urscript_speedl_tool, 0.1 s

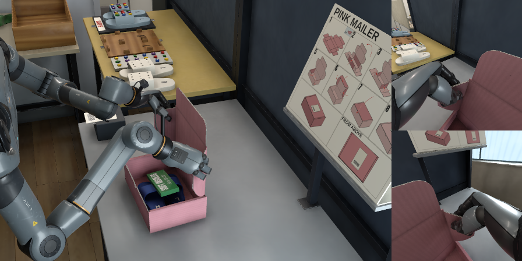R 26 837 1097, 36 75 55, 82 2 -57, 0, tips 16 38 123, 24 51 125, 6 54 124, -13 55 122. L -79 836 1355, 65 75 -14, -18 -2 -98, 0, tips 17 -37 123, 24 -51 124, 6 -52 125, -13 -54 121. Base. Camera 1053, 1 55 84, 100 -1 0

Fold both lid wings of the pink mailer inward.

speedl(in_tool([-0.002, -0.025, 0.003, -0.01, 0.20, 0.80]), a=5) # right
rq_move(255) # right
set_thumb([0.000, 0.000, 0.000]) # right
set_index([0.000, 0.000, 0.000]) # right
set_middle([0.000, 0.000, 0.000]) # right
set_ring([0.000, 0.000, 0.000]) # right
speedl(in_tool([-0.008, 0.025, -0.004, -0.01, 0.18, -0.79]), a=5) # left
rq_move(255) # left
set_thumb([0.000, 0.000, 0.000]) # left
set_index([0.000, 0.000, 0.000]) # left
set_middle([0.000, 0.000, 0.000]) # left
set_ring([0.000, 0.000, 0.000]) # left
set_base([0.000, 0.000, 0.00])
